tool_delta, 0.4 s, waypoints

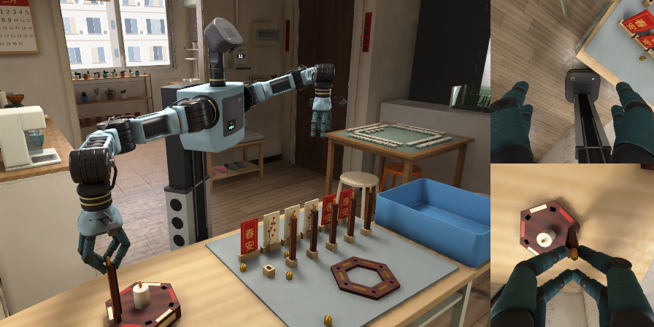R -307 444 672, 0 100 -1, -77 0 -64, 7, tips 19 -11 130, 19 12 130, -19 5 128, -19 -5 128. L 292 329 1383, 0 100 0, -37 0 -93, 112, tips 19 66 131, 19 -66 131, -19 -66 131, -19 66 131. Base. Camera 620, 0 32 95, 100 1 0

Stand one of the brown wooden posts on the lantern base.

R498499506499501500493t500517492i500472483m500478486r500522486 L500500500 B500500500
